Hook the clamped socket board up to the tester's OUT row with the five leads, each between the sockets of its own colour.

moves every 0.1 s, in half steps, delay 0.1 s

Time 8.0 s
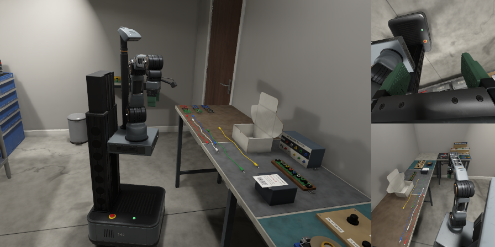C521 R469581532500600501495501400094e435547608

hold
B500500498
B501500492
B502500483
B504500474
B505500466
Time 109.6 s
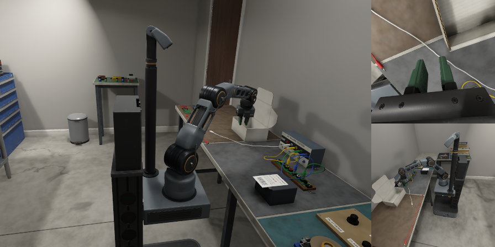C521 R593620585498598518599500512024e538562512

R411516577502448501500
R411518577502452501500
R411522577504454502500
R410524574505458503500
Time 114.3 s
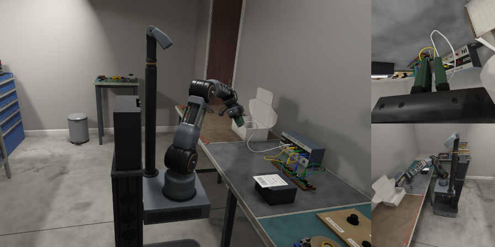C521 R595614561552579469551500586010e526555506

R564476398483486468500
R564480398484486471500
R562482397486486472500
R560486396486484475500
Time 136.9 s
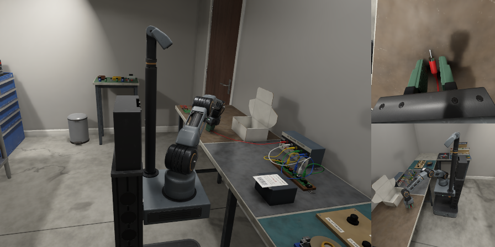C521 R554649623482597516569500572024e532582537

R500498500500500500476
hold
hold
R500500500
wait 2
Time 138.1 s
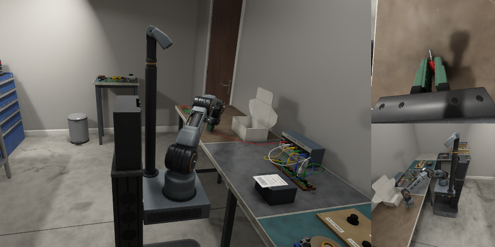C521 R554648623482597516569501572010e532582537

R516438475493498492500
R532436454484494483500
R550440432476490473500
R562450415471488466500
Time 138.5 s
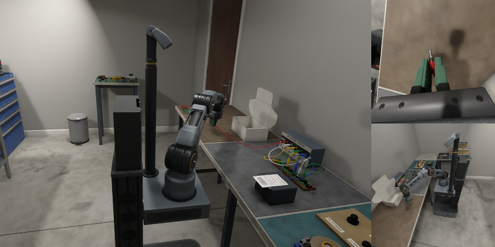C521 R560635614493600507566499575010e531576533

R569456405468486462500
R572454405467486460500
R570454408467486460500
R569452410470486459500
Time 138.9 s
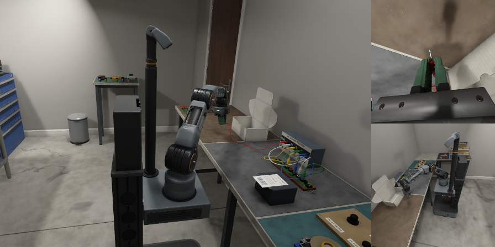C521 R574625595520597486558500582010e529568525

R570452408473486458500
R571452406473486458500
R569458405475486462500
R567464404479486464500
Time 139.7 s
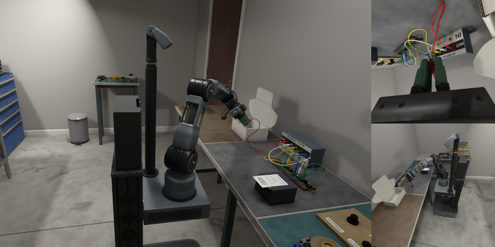C521 R602610557569566471540499592010e524552502

R563488400487486473500
R560490401489486474500
R558494400493484476500
R558496400493484478500
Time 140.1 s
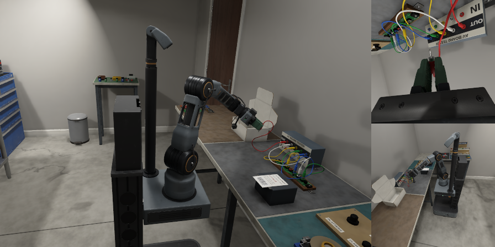C521 R614608536583551475529500596010e521549491

R560498401493486478500
R559500402493486478500
R557504401495486479500
R557508403495486479500
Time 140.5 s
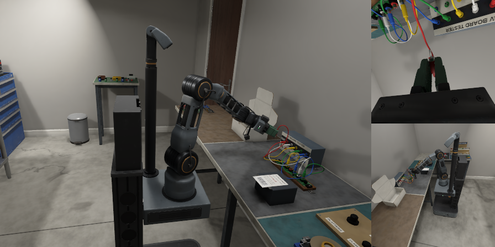C521 R627608516591536482519500598010e519547484

R559520407497486480500
R556538417497488485500
R546562440499492490500
R532578470
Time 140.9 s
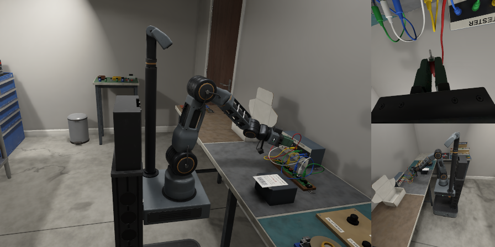C521 R638615499596526489511500599010e527549483

R519580490
R509572496
R504556497
R501542498
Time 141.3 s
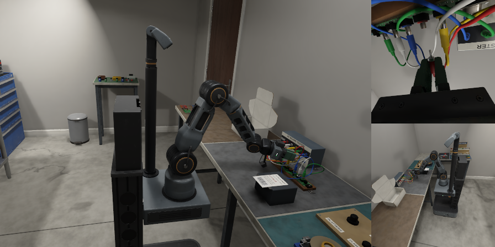C521 R640629498596525490511500599010e538553486

R500522500
hold
hold
R500500500
R500502500
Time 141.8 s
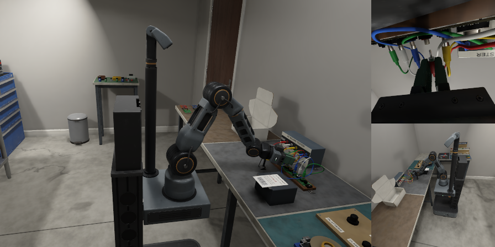C521 R640632498596525490511500599010e540554486

R499508497499500497500
R499514497
R501514498499500497500
R500510500
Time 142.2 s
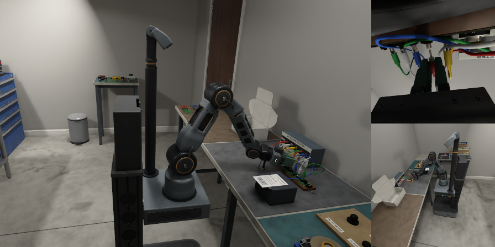C521 R640634497597524490511500599010e542555487

R500508500
R500508500
R500506500
hold
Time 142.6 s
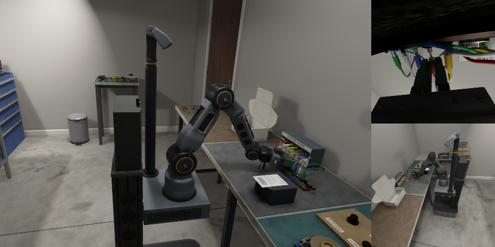C521 R640635497597523490511500599010e543556487

hold
R500510500
R500518500
R500522500
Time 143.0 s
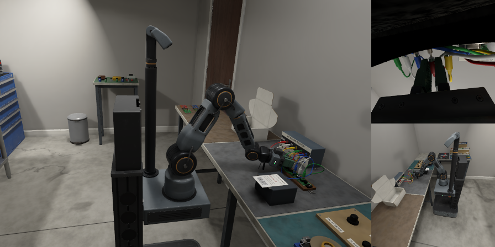C521 R640636497597523490511500599010e544556488

R500522500
R502526501
R502528501
hold
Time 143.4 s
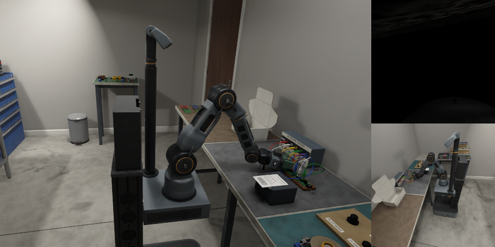C521 R640638497597521489511500599010e546557488

R500524500
hold
hold
R500510500
R500500500501500507510
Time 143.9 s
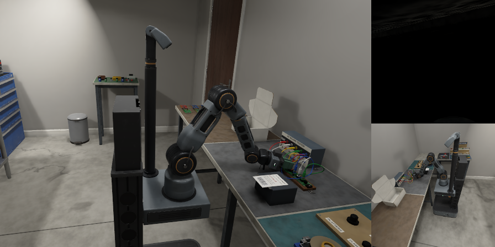C521 R640638497597521489511500599010e546557488

R500498500501500507508
hold
hold
R497496505
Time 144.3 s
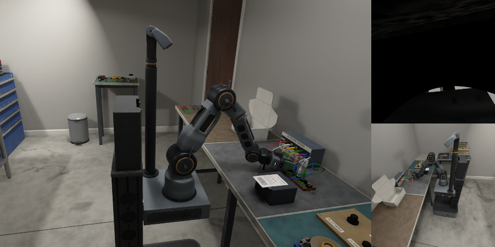C521 R640638497596524489511500599018e545557488

R484488505
R467476507
R455458508
R455444508501502498518
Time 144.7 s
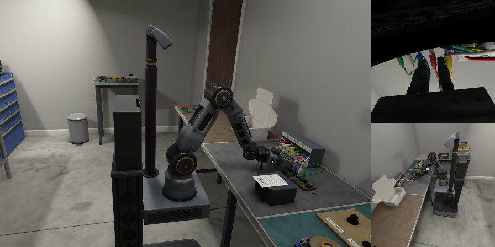C521 R635633498597524489511500599018e538553487

R458436511499520493500
R459436517498542487500
R466450525496562486500
R473468533497574489500
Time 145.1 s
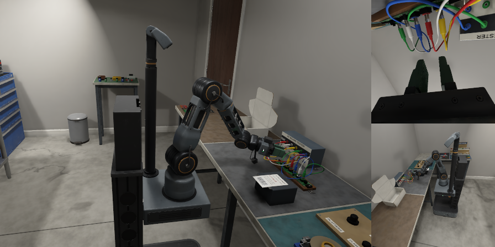C521 R626621501592516465536500593032e530551489

R477486547502578501500
R476492557511578513500
R476498566525572525500
R478504575537566529500
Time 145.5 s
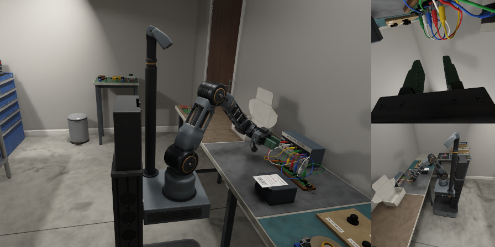C521 R622618512560526424579499562036e538558503

R481508578545560526500
R482508579551558523500
R485508583556556519500
R487508584557556512500
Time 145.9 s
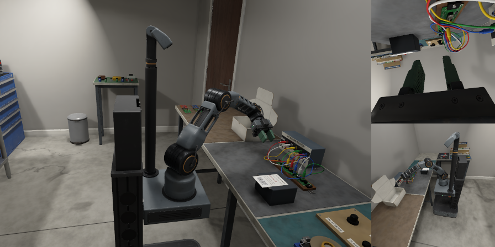C521 R618619529519561423597500523036e547568512

R489508585558556506500
R490506586558558502500
R495504586555560495500
R498504588551562489500
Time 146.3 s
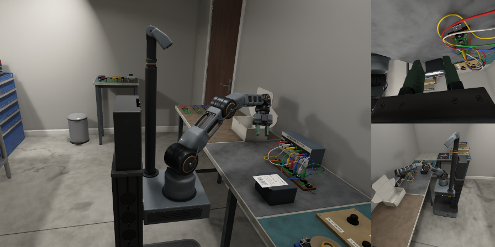C521 R615621548491587452598500482036e555577517

R504504586547564484500
R506502585543568480500
R512502584538570475500
R513502582536572472500
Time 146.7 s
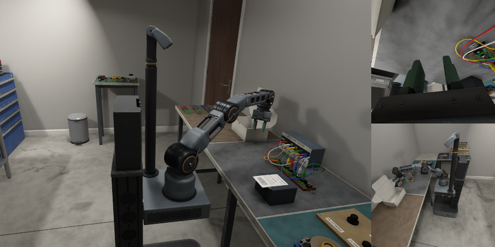C521 R616621566490598485580499440036e557581518

R516500579530572469500
R518500576526570469500
R518500571522566468500
R516498559516558470500
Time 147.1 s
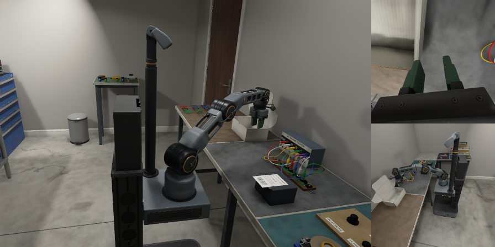C521 R619621582509600504543500410036e554580521

R515498544509546475500
R511500531505532482500
R506502514503516490500
R503500504
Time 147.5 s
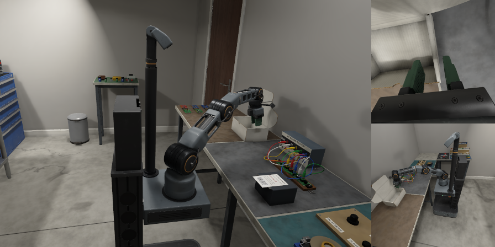C521 R621621589523597505520500402036e552582524

hold
hold
hold
hold
R500518500500504500500
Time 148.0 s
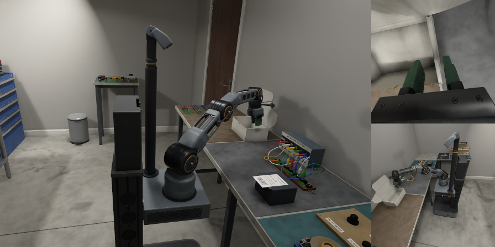C521 R621621589523597505520500402036e552581524

R499540502500506500500
R501554503
R501552503500502500500
R500546500
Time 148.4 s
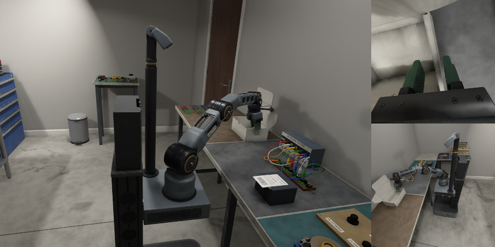C521 R621630589524597504517500401036e552582524

R498538499
R500520500
R500506500
hold
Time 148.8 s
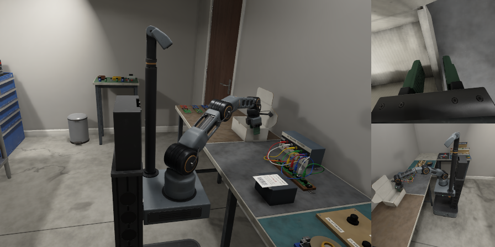C521 R621635589524597504517500401036e552582524

R500500500500500500497
R500500500
hold
hold
R500500500500500500497
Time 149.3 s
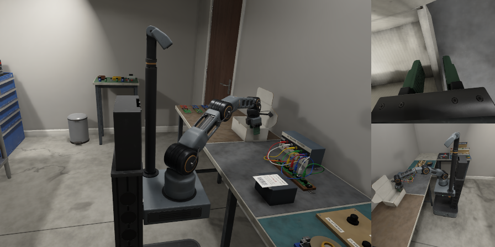C521 R621635589524597504517500401033e552582524

R500500500500500500497
R500500500500500500497
R500500500500500500497
R500500500500500500497
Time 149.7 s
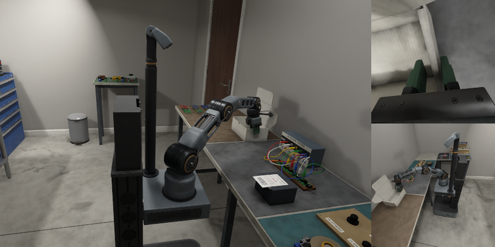C521 R621635589524597504517500401027e552582525

R500500500500500500497
R500500500500500500497
R500500500500500500497
R500500500500500500497
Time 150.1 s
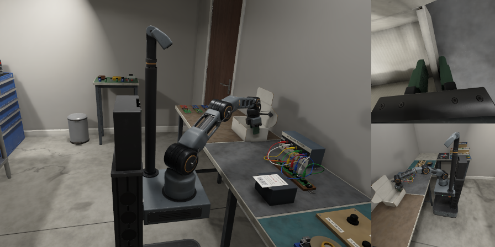C521 R621636589524597504517500401021e552582525

R500500500500500500497
R500498500500500500497
R500498500500500500497
R500500500500500500497
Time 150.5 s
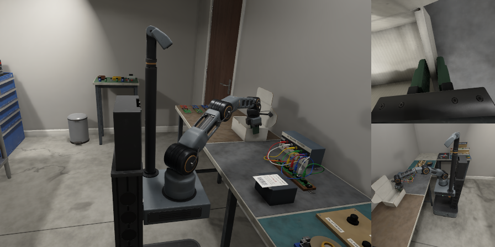C521 R621635589524597504517500401015e552582525

R500500500500500500497
R500500500500500500497
R500500500500500500497
hold
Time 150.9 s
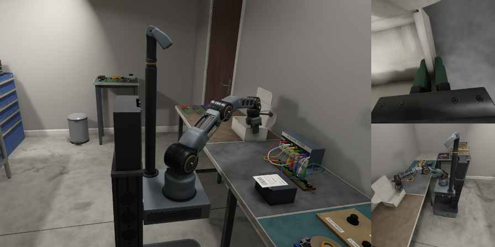C521 R621635589524597504517500401010e552582525

R501500498500500500497
hold
hold
R500500500
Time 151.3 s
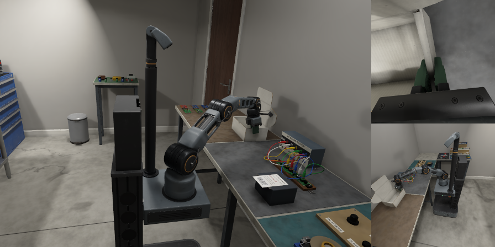C521 R621635589524597504517500402009e552581524

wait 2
R499500490
R496500478
R495500463
R493500451
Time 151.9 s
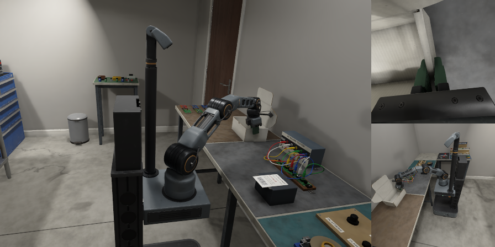C521 R620635585524597504517500401009e550577522

R490500438500498500500
R489500428
R490502422500498500500
R488502421500498500500
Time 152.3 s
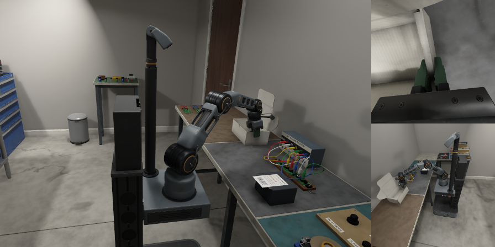C521 R618635571524597505518500402009e546566512

R487502423500498500500
R489502428500498500500
R490502438
R493502449499498502500
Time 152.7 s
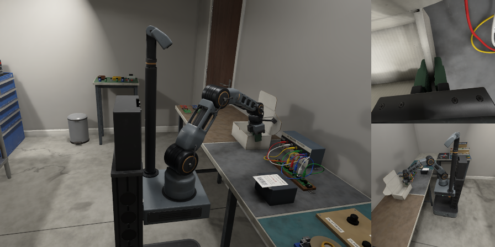C521 R615635556524597505520500402009e541559503

R495502463
R496502473
hold
R500502496
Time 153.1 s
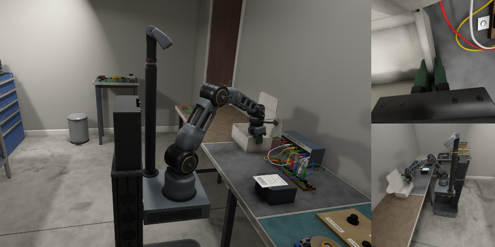C521 R615635550524597505521500402009e539557500

hold
R500502500500500500500
hold
hold
R500502500499500502523
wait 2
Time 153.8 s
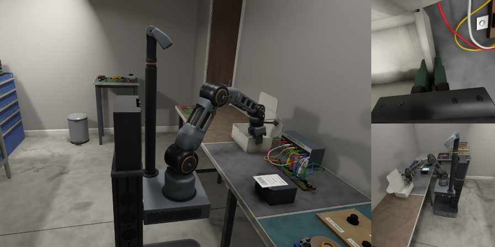C521 R615635550524597505521500402009e539557500

hold
hold
hold
R501498503
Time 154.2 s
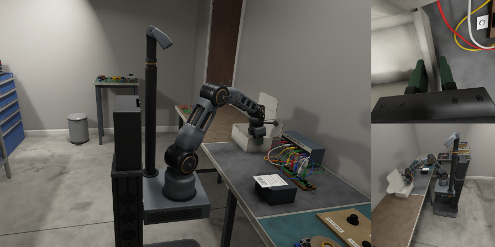C521 R614636550523597505521500402032e539557500

hold
hold
hold
R500482500
R500462500
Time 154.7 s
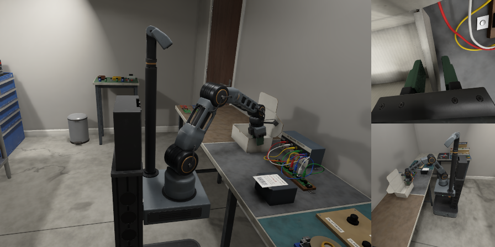C521 R615635550523597505521500402032e539557500

R498438499
R494426499
R478418495
R465418493
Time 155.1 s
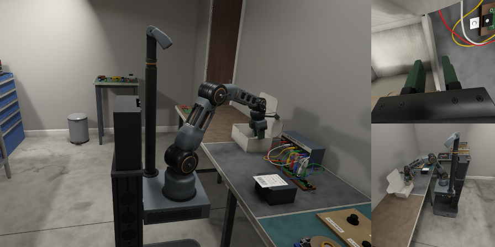C521 R614622550523597505521500402032e535554497

R462424491
R468434492
R476452494
R484468496
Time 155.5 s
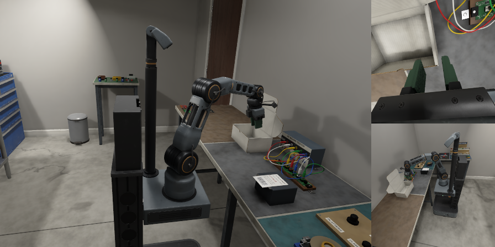C521 R607607549523597505521500402032e528551493

R492486498
hold
hold
R500500500
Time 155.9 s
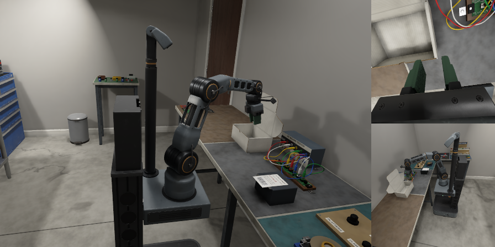C521 R605604548523597505521500402032e527550492

hold
hold
hold
hold
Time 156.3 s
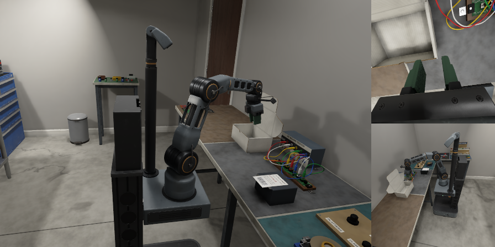C521 R605604548523597505521500402032e527550492

hold
hold
hold
hold
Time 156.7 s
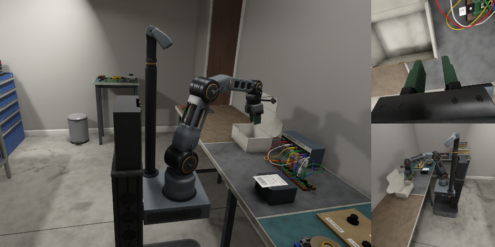C521 R605604548523597505521500402032e527550492

done
